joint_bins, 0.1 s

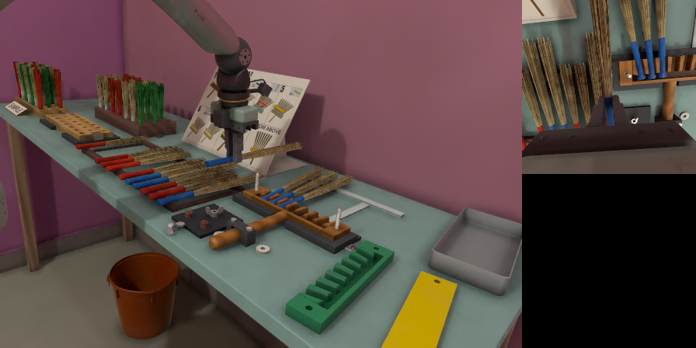R joints -21 42 15 84 -13 51 2, 563 321 105, 7 5 -100, 61 -79 0, 12. Torso joints 534. Camera 513 -521 373, 13 93 -34, 99 -11 8

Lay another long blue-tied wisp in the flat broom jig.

132 136 128 112 128 136 121 1 128
